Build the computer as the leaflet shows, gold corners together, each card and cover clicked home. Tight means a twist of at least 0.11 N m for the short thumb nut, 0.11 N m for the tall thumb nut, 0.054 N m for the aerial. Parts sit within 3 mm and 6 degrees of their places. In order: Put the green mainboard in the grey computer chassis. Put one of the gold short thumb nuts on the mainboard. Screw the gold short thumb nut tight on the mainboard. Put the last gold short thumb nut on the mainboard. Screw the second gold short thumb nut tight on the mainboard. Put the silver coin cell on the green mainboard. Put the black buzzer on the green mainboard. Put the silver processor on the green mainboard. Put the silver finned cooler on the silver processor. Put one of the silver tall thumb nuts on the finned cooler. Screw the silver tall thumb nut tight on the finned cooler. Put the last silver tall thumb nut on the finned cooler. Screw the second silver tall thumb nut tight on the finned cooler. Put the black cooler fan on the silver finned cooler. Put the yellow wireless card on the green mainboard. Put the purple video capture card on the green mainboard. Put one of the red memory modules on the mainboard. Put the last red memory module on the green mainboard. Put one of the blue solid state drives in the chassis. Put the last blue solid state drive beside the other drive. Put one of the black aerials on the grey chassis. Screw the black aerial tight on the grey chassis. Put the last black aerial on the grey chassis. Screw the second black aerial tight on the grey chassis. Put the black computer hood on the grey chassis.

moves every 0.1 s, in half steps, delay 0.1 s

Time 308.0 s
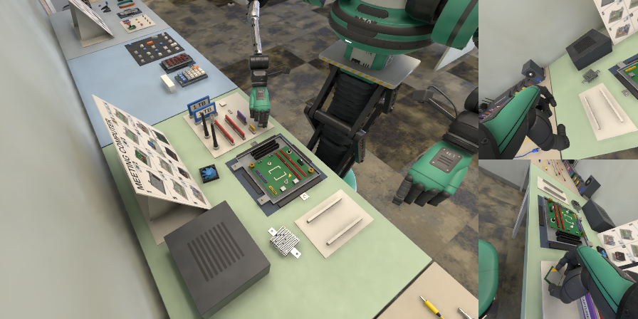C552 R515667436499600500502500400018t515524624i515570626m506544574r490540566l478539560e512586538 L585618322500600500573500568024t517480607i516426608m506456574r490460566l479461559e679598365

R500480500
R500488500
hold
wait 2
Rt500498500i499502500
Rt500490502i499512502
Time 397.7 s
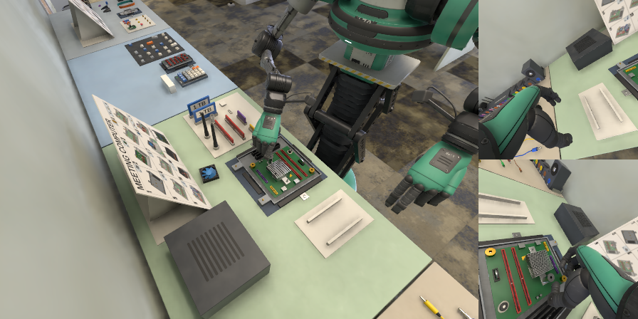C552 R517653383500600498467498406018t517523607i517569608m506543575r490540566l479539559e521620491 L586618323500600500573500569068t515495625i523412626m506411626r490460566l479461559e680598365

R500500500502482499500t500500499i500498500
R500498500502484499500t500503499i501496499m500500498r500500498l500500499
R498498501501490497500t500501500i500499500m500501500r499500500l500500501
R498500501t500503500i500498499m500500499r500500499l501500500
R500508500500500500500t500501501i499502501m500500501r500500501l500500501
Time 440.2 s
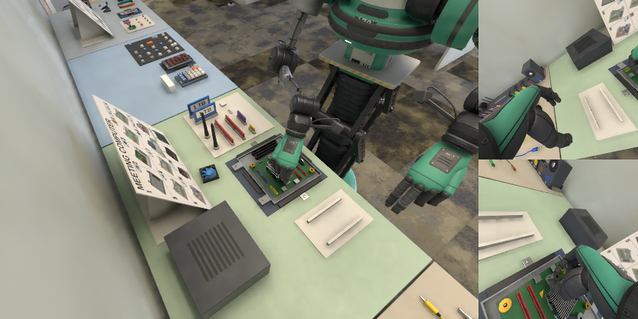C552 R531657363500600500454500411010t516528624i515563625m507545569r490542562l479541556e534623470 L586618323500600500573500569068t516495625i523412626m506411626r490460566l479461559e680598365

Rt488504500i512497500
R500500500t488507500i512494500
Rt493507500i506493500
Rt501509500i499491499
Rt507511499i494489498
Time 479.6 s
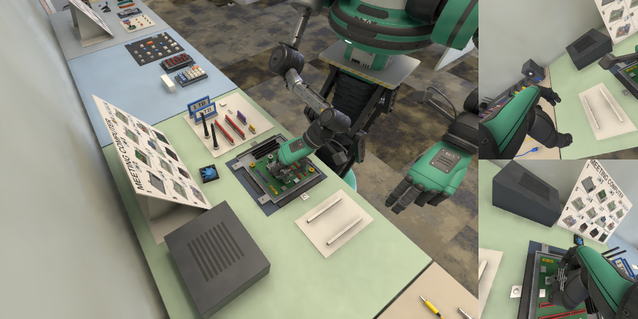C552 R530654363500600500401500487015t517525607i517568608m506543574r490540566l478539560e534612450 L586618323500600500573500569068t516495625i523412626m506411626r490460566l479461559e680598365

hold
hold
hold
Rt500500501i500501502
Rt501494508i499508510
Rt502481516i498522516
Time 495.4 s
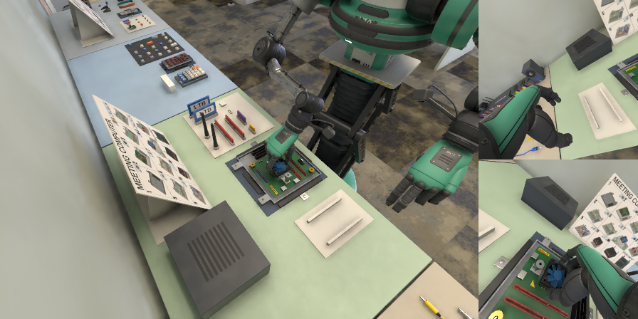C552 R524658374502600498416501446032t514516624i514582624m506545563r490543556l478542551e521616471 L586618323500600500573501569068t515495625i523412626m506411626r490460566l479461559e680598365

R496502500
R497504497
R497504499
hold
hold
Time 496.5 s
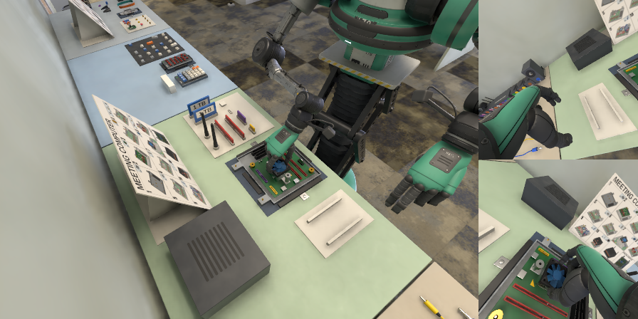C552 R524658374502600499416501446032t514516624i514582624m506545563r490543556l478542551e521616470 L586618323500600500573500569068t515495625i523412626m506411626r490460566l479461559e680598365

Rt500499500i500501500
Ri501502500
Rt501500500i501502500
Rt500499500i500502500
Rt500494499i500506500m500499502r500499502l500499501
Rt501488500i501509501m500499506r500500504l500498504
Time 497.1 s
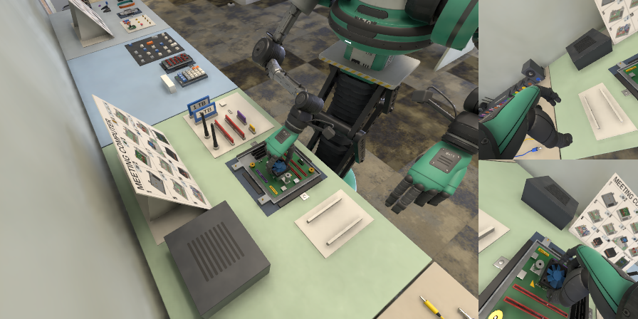C552 R524658374502600499416501446037t514513624i514585624m506545563r490543556l478542551e521616470 L586618323500600500573500569068t516495625i523412626m506411626r490460566l479461559e680598365

Rt501491500i501506501m500498507r500499503l501497504
Rt501497501i501500501m500499507r500499506l501499505
Ri500496500m500500506
Rt500502500i500496500m500501504r500499505l500500503
hold
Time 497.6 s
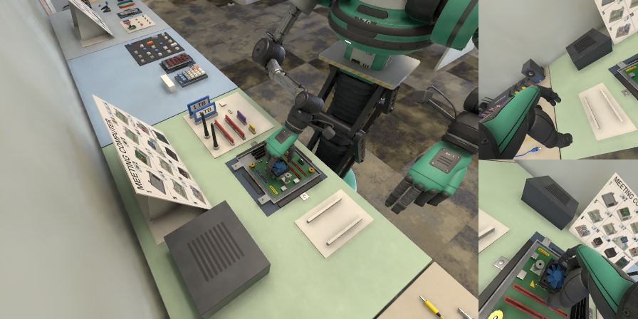C552 R524658374502600499416501446047t515504625i515591625m506542572r490541563l478540556e521616470 L586618323500600500573500569068t516495625i523412626m506411626r490460566l479461559e680598365

Rl500500502
Rr500500501
R500496500l501500501
R499486503502500499500
R497474503
R496466502
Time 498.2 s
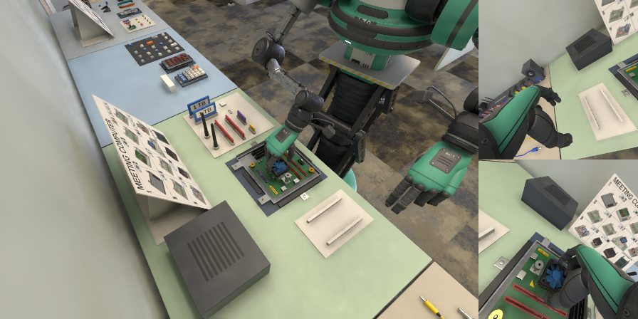C552 R524656374503600500416502446046t515505624i515589625m506543574r490540566l479539559e521616470 L586618323500600500573500569068t515495625i523412626m506411626r490460566l479461559e680598365

R498468501
R500480500
hold
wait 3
Rt500498501i501503501m500500506
Rt500492501i504509501m499506525
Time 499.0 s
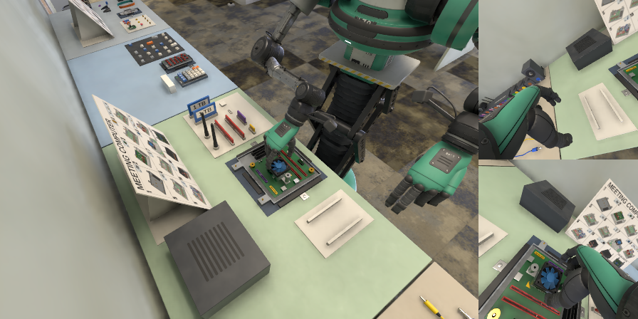C552 R524651374503600500416502446046t515505624i515589625m506543574r490540566l479539559e520615469 L586618323500600500573500569068t516495625i523412626m506411626r490460566l479461559e680598365

Rt500487500i506514500m498530545
Rt500486498i507513498m500554542
Ri505508498m501553524
Rm502535506
Rm501515500
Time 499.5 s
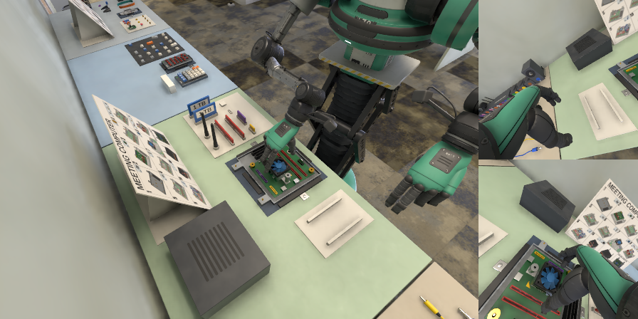C552 R524651374503600500416502446093t515490624i522605624m505591625r490540566l479539559e520615469 L586618323500600500573500569068t516495625i523412626m506411626r490460566l479461559e680598365

hold
hold
hold
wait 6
R500478500t500510501i500490501m500495500
R499458503t500515501i500485501m500489500
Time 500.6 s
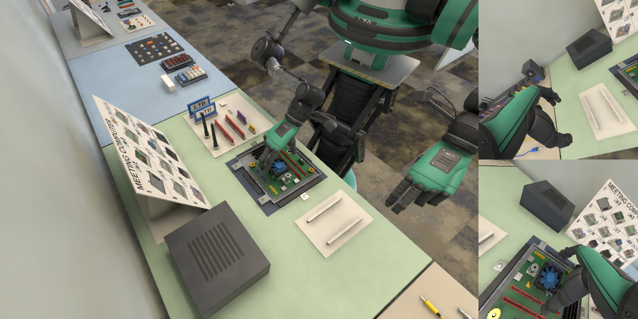C552 R524651374503600500416502446096t515488623i523606624m506606625r490540566l479539559e520615469 L586618323500600500573500569068t516495625i523412626m506411626r490460566l479461559e680598365

R495448513t500515501i500486501m500488500
R487456530498500501500t500512500i500488500m500488500
R480478549499500503500t500513500i500488500m500488500
R475500564499500503500t500514500i500489500m500488500e473498565
R473512572499500503500t500512500i500488500m500488500
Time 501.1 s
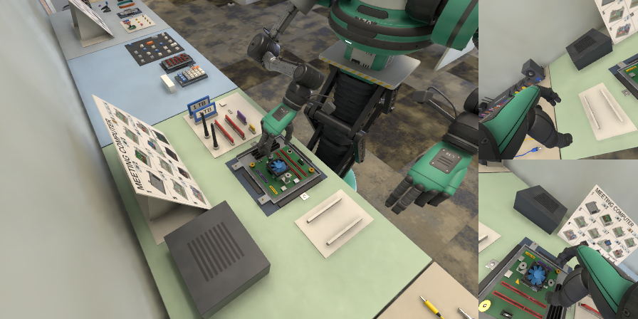C552 R521641381501600499416501446058t515511624i523582625m506587625r490540566l479539559e516614473 L586618323500600500573500569068t516495625i523412626m506411626r490460566l479461559e680598365

R473512572498498505500t500510500i500488500m500488500
R473514570t500509500i500488500m500488500
R473514570497500503500t500509500i500495500m500488500
R473514570497500503500t500503500i500495500m500495500
R473514572500500504500t500504500m500495500
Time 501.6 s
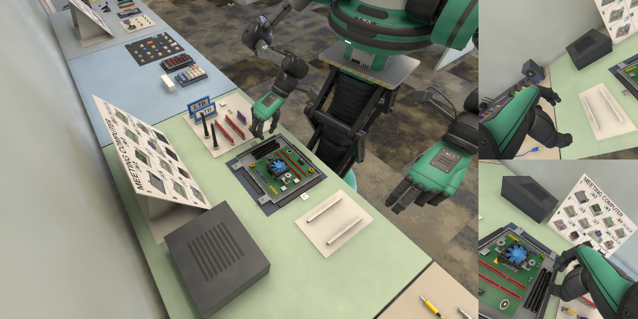C552 R514645400498600496416496445026t515526625i523567626m506568626r490540566l479539559e511612494 L586618323500600500573500569068t515495625i523412626m506411626r490460566l479461559e680598365

R473514570500500504500t500504499i500496499m500497499e484464580
R473514570t501516496i499492498m500492497r500500498l500500498
R473516570497500503500t500503499i500498499m500498499r500499500l500499500
R474518567497500503500t501509497i500495499m500495499r500500498l500500499
R479524556499498503500t499492502i501504501m500503502r500500501l500500501
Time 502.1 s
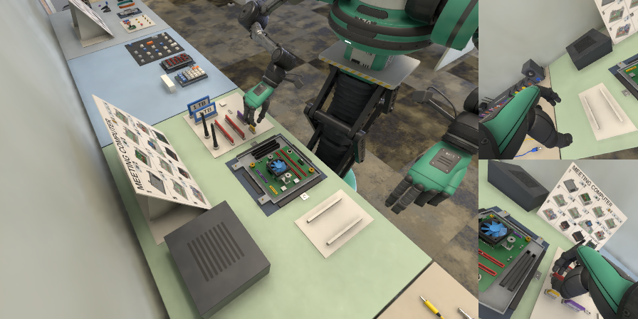C552 R506649418494600495417492445010t515536623i523561624m506562624r490540565l479539559e508603516 L585618323500600500573500569068t515495625i523412626m506411626r490460566l479461559e680598365

R484530538499498503500
R492538521
R497538508t500497501m500501500
R501524502
R500508500
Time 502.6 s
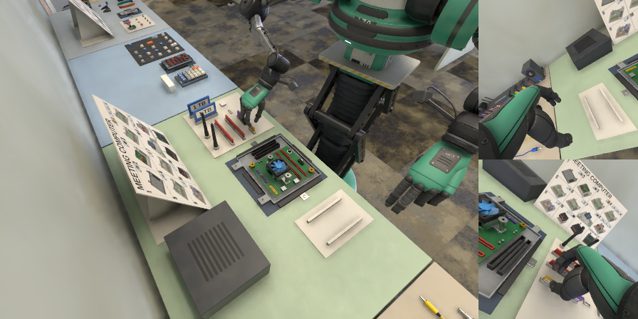C552 R504657425493600494417491444020t515529624i524564625m506564625r490540566l478539559e509597525 L586618323500600500573500569068t516495625i523412626m506411626r490460566l479461559e680598365

hold
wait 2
R498512501503502501500
R496526502
R498534501
R500530500
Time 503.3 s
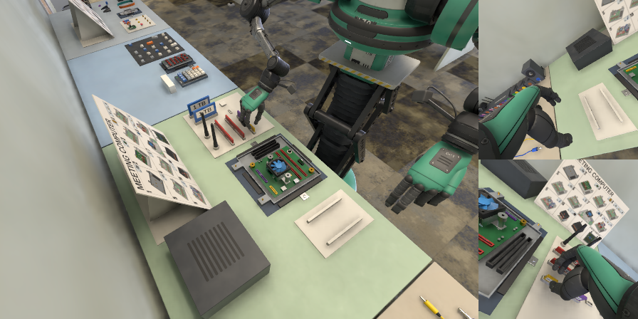C552 R503660426492600495417491445020t515529625i524564625m506564625r490540566l478539559e510599525 L586618323500600500573500569068t515495625i523412626m506411626r490460566l479461559e680598365

R500518500
hold
hold
R500500500
Rt500504500i500498500m500498500
Rt500506500i500496500m500495500
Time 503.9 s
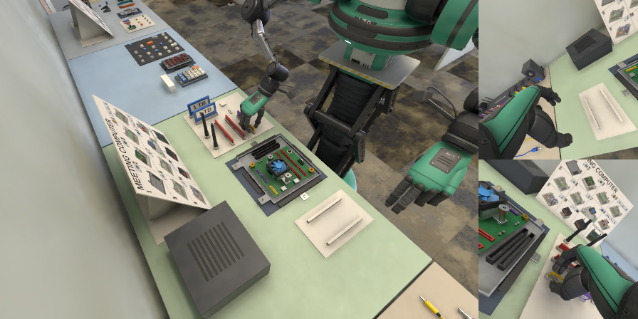C552 R503665426492600495417491445020t515529625i524564625m506564625r490540566l478539559e511601524 L586618323500600500573500569068t516495625i523412626m506411626r490460566l479461559e680598365

Rt500506500
Rt500506500i500496500m500495500
Rt500505500i500496500m500495500
Rt500505500i500496500m500495500
Rt500500499i500496500m500495500
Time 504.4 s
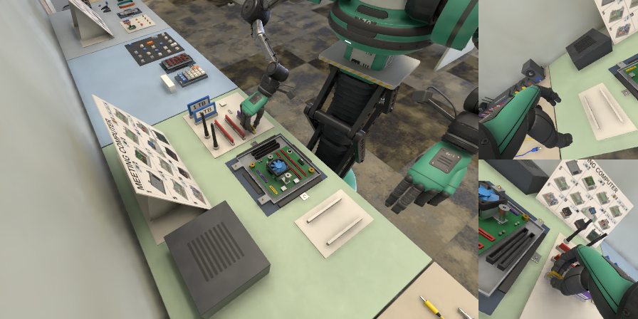C552 R503665426492600495417491445006t515536625i524558625m506557625r490540566l478539559e511601524 L586618323500600500573500569068t515495625i523412626m506411626r490460566l479461559e680598365

Ri500496500m500495500
Ri500495500m500500499
Ri500495500
Rt502519494i498494497m499492496r500500499l501500499
Rt505535484i496486493m499483492r500500497l501500497
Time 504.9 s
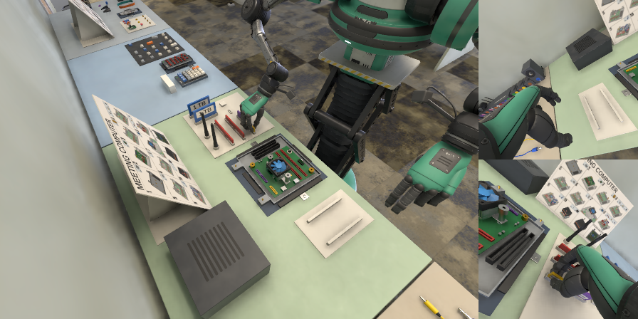C552 R503665425492600495417491445004t515535624i524553626m506555625r490540566l478539559e511601524 L586618323500600500573500569068t515495625i523412626m506411626r490460566l479461559e680598365

Rt507545473i494480488m498478487
Rt507543474r500500497l501500497
Rm500478486r500500497l501500498
Rl500501498
Rr500500497l500500498
R500496500
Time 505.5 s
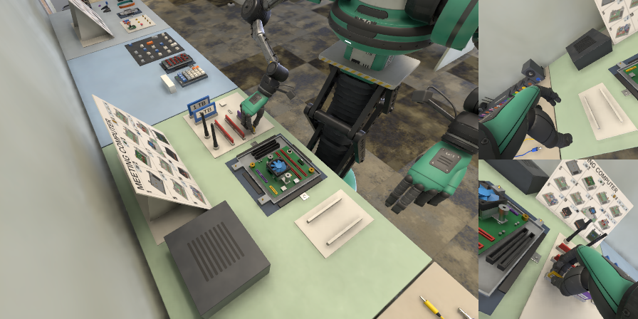C552 R503665426492600495417491445000t515538624i525553625m506553625r490540561l479539555e511601524 L586618323500600500573500569068t515495625i523412626m506411626r490460566l479461559e680598365

R500476500r500501497l500501498
R499452498
R501432488
R506424475r500501498l500501499e483496477
R513430448e487520447
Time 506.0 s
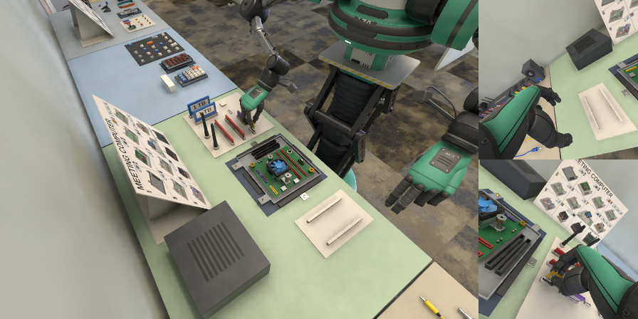C552 R503656425492600495417491445000t515539624i525553625m506553625r490541558l479541552e510599524 L586618323500600500573500569068t515495625i523412626m506411626r490460566l479461559e680598365

R517448422e495544417
R521470402500502500500t506541475i494479489r499502499e504556395
R522488395
R526498393
R526500393
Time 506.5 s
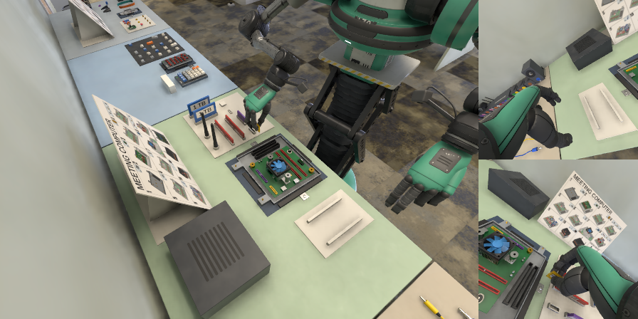C552 R508645404492600495416491446000t515539624i523553625m506553625r490543556l478541551e509609503 L586618323500600500573500569068t515495625i523412626m506411626r490460566l479461559e680598365

R524500394500500500500
R523498393
R523500393e526498393
R524502394e528490399
R521510402497502499500e532488411
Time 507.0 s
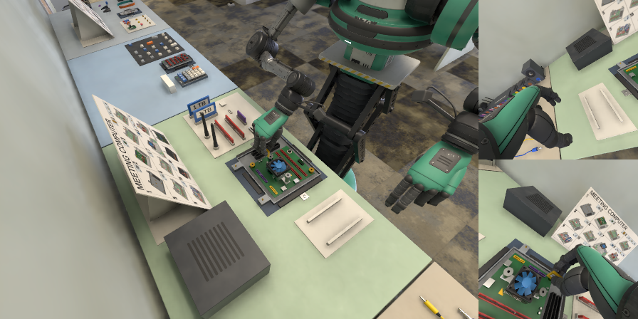C552 R514645376493600496416492446000t515539624i523554625m506552625r490543556l478542551e516613474 L586618323500600500573500569068t516495625i523412626m506411626r490460566l479461559e680598365

R520520414
R514534439
R508546464
R502552486
R500548496
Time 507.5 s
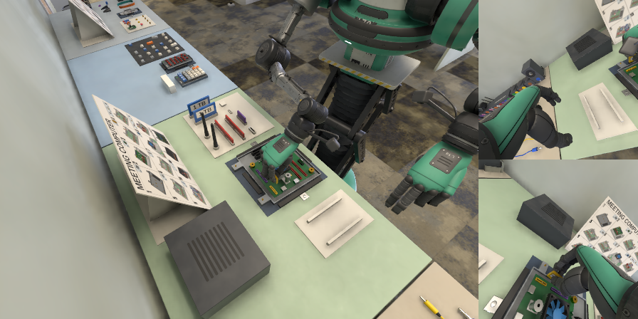C552 R519651357493600496416492447000t515539624i523554625m506552625r490543556l478542551e524611456 L586618323500600500573500569068t515495625i523412626m506411626r490460566l479461559e680598365

R500528500t505541476m498478485
R500510500
hold
hold
hold
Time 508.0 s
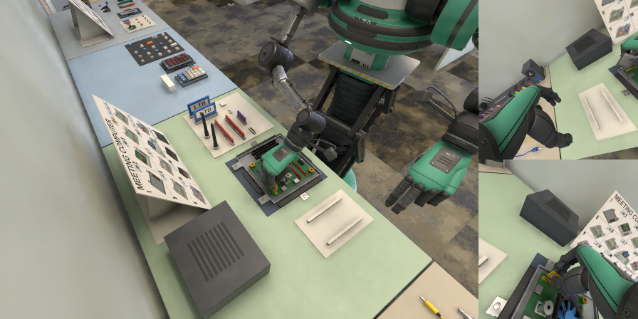C552 R519658356493600495416492447000t515539624i523554625m506552625r490543556l478541551e526613456 L586618323500600500573500569068t515495625i523412626m506411626r490460566l479461559e680598365

R499502503501498502500
R499506503503496501500
R499508503503496503500
R501510502503496503500
R500510500501496502500
R500510500
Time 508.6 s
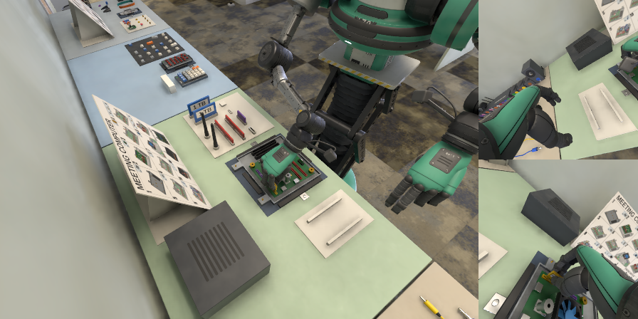C552 R518659357491600497417491444000t515539624i523554625m506552625r490543556l478542551e526613457 L586618323500600500573500569068t515495625i523412626m506411626r490460566l479461559e680598365

R501510502501498502500
R501510502t504540476m498477485
R500510500
R500500500
hold
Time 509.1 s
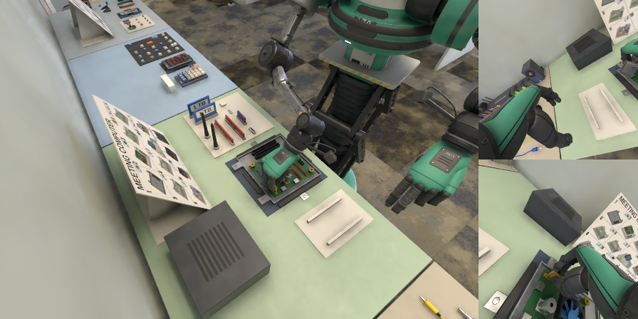C552 R519661357490599497418490443000t515539624i523553625m506552625r490543556l478542551e526613457 L586618323500600500573500569068t516495625i523412626m506411626r490460566l479461559e680598365

hold
R498500501
hold
hold
R502500499503500501500
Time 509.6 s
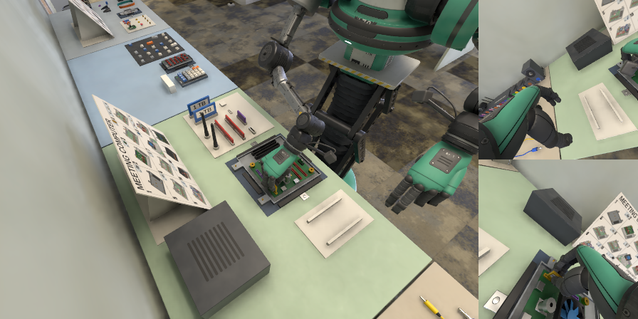C552 R518661357491600497418491443000t515539624i523553625m506552625r490543556l478541551e526613457 L586618323500600500573500569068t515495625i523412626m506411626r490460566l479461559e680598365

R503500497509502505500
R506500495514502507500
R506500495514500507500
R505500498510500507500
R501502497
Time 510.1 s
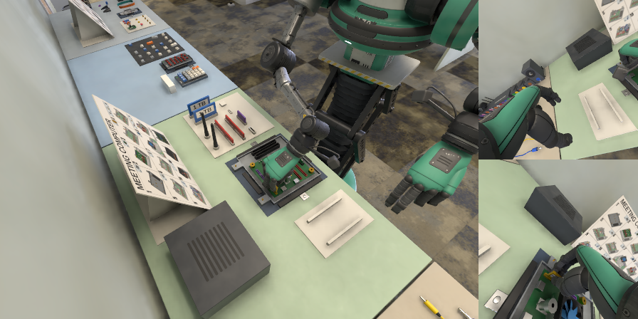C552 R519661356487599505418492443000t515539624i523554625m506552625r490543556l478541551e528611452 L586618323500600500573500569068t516495625i523412626m506411626r490460566l479461559e680598365

R497502499503500501500
R495502498
hold
R498500496
R500502496t503540476i496479489m498478484
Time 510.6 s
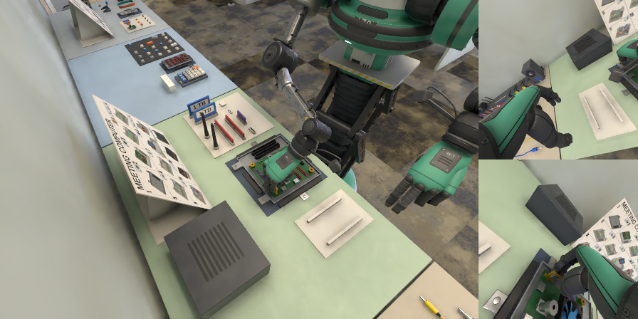C552 R519661356485599508418492443000t515538624i523553625m506552625r490543556l478542551e529611451 L586618323500600500573500569068t515495625i523412626m506411626r490460566l479461559e680598365

R502502495
R505500496
R505500496497500499500
R505500496494500496500
R501502497489500494500
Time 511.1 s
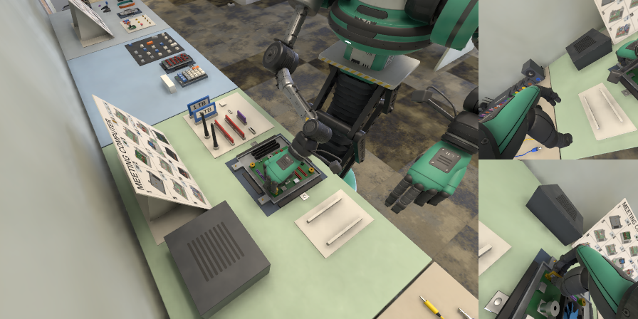C552 R519661355485599508418492443000t514538624i523553625m506552624r490543556l478541551e529610450 L585618323500600500573500569068t515495625i523412626m506411626r490460566l479461559e680598365

R497502499485500491500
R499502503485500491500
R500502504488500492500
R502502505491500495500
hold
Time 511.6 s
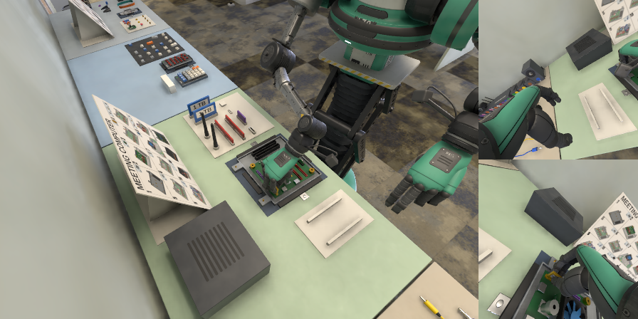C552 R519662355491600497418491444000t514538624i523553625m506552624r490543556l478541551e527613455 L586618323500600500573500569068t515495625i523412626m506411626r490460566l479461559e680598365

R501500502502500499500
R498500501504500500500
hold
hold
hold
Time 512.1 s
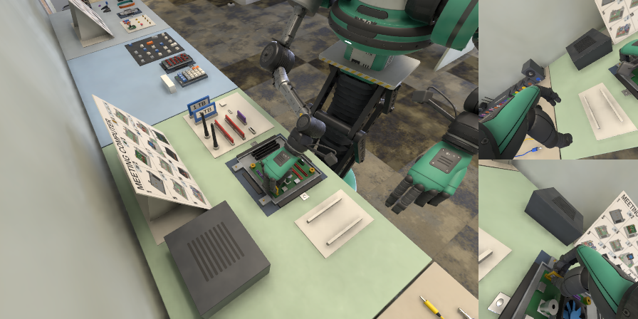C552 R519662356492600498418492444000t514538624i523553625m506552624r490543556l478542551e527613456 L586618323500600500573500569068t516495625i523412626m506411626r490460566l479461559e680598365

R498502501t504542474m498476483
R499506503
R499510503
R498516501
R498520501t504543474
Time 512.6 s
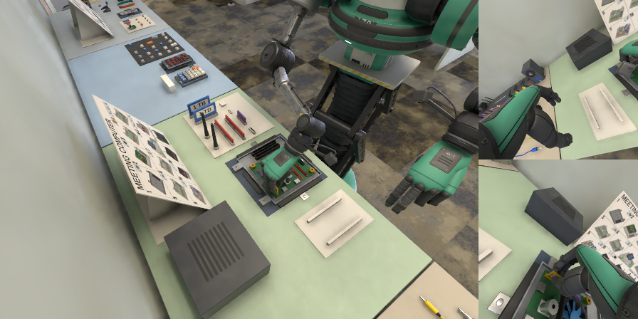C552 R519662356492600497418492444000t514538624i523553625m506552624r490543556l478542551e527613456 L586618323500600500573500569068t515495625i523412626m506411626r490460566l479461559e680598365

R499524503
R499526503
R497502499500500500500t508545471i495478488m498478486
R498502501502500499500
hold
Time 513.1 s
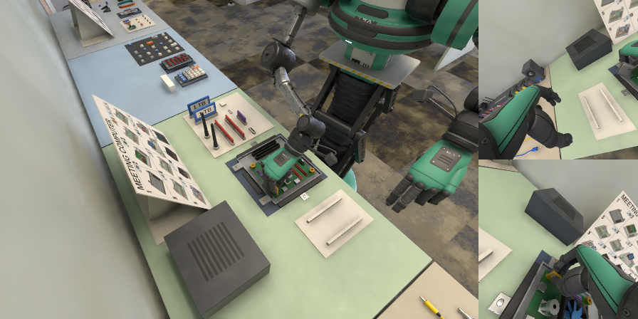C552 R519662356492600496418491444000t515538624i523553625m506552624r490543556l478541551e527613456 L586618323500600500573500569068t515495625i523412626m506411626r490460566l479461559e680598365

hold
hold
hold
R500500500
hold
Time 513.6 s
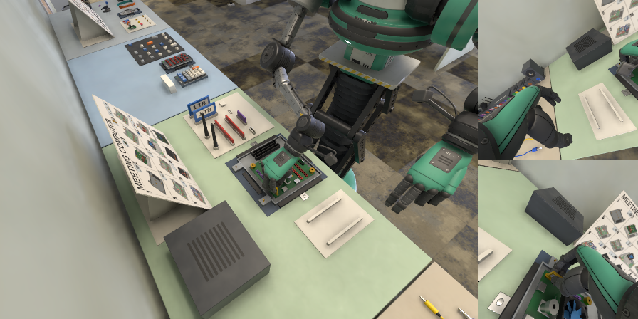C552 R519662356492600497418492444000t515538624i523553625m506552625r490543556l478541551e527613456 L586618323500600500573500569068t515495625i523412626m506411626r490460566l479461559e680598365

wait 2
Rt505540477i496481490m498480488
Rt502518493i498492497m499491496
Rt500499500i500501500m500500499
Rt500499500i500501500m500501500
Rt500499500i500501500m500501500
Rt500499500i500502500m500502500
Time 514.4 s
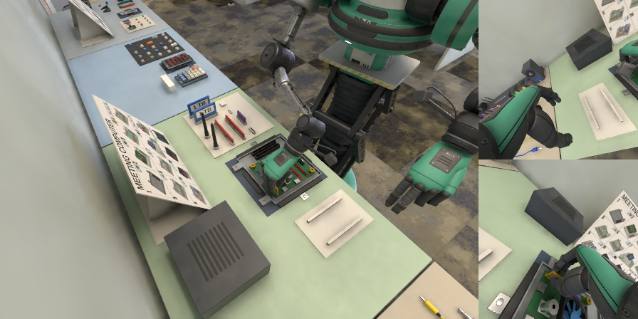C552 R519662356492600497418492444003t515536624i523555625m506554625r490543556l478541551e527613456 L586618323500600500573500569068t516495625i523412626m506411626r490460566l479461559e680598365

Rt500496500i500504500m500505500
Ri500505500m500507500r500499502l500499504
Rt500498500m500504500r500498506l500499503
Rm500502500r500499504l501498506
Ri501500500r501497504l501499504
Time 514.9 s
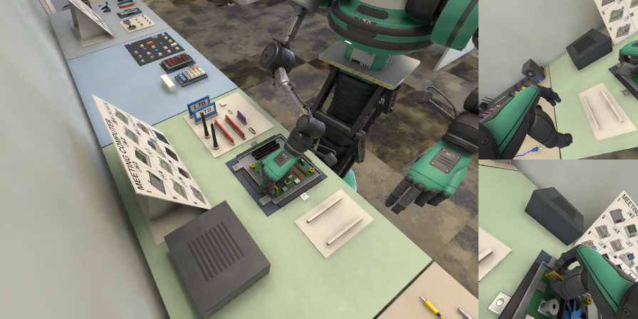C552 R519662356492600497418492444013t515532624i523560625m506560625r490541560l478540554e527614456 L586618323500600500573500569068t516495625i523412626m506411626r490460566l479461559e680598365

Rr500498504l500500503
Rl500500502
Rr500500502
Rr500501501
Rr500501501l501500501
Rr500501501
hold
Rr500500501
